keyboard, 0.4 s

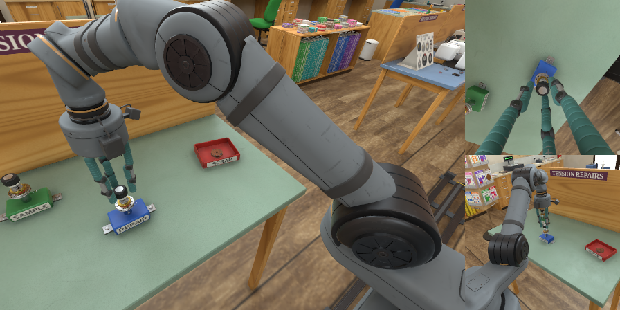R -236 419 348, 0 100 0, 96 0 29, 39. Base. Camera 1400, 5 65 76, 100 -7 0

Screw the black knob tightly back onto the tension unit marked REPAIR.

> e29 x20
